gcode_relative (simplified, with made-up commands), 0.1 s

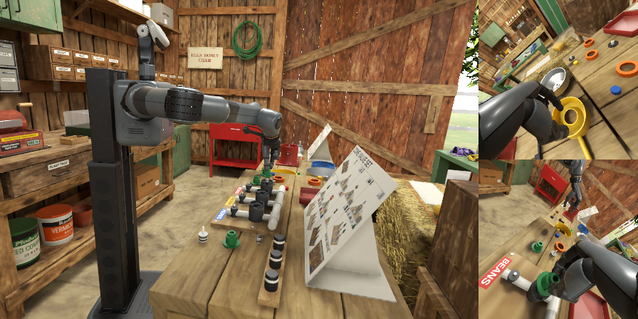R 553 -97 136, 0 0 -100, 31 95 0, 15, tips 16 27 124, 25 60 125, 6 55 124, -13 42 56. L 610 356 129, -1 1 -100, -98 18 1, 16, tips 17 -24 123, 26 -69 124, 6 -44 75, -13 -40 66. Base. Camera 412 -1170 431, 2 97 -25, 100 -1 4

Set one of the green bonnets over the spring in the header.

T1 G91 G1 X0.3 Y-0.2 Z-0.3 A-0.1 B-0.2 C0.1 S0.1
